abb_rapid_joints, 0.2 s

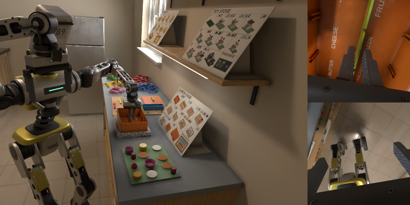R joints 153 27 -129 75 141 -103 35, 422 -198 453, 0 0 -100, 0 -100 0, 110. L joints 76 111 -93 130 -97 74 -20, 234 433 76, 0 0 -100, -64 -77 0, 14. Torso joints 391. Base. Camera 1041 -544 697, -51 78 -37, 82 57 7
T_ROB_R: MoveAbsJ [152.6,27.1,-129.0,75.0,141.1,-103.2,34.5], vmax, fine, tool0;
T_ROB_R: g_MoveTo 110.0;
T_ROB_L: MoveAbsJ [76.4,110.6,-93.4,129.6,-97.0,74.4,-20.0], vmax, fine, tool0;
T_ROB_L: g_MoveTo 14.1;
Set_torso [391.0];
Set_base [0.0,0.0,0.0];

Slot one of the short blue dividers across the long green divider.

T_ROB_R: MoveAbsJ [152.6,27.1,-129.0,75.1,141.1,-103.1,34.5], vmax, fine, tool0;
T_ROB_L: MoveAbsJ [81.7,112.7,-88.6,130.6,-91.8,83.0,-21.3], vmax, fine, tool0;
Set_base [-0.1,0.0,0.0];
